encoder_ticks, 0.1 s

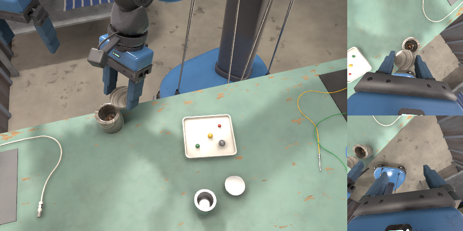R joints 1 29 82 0 -111 163, 598 -224 165, 1 0 -100, 28 -96 0, 94. L joints -30 19 80 -9 -79 -156, 577 -28 87, 38 -4 -92, -11 -99 0, 53. Torso joints 796. Camera 804 256 596, -41 -28 -87, -52 85 -3
2059,2374,2986,2048,788,3898,94,1710,2269,2954,1944,1153,269,53,796

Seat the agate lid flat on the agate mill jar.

2059,2374,2986,2048,788,3898,94,1710,2276,2944,1944,1157,270,43,796
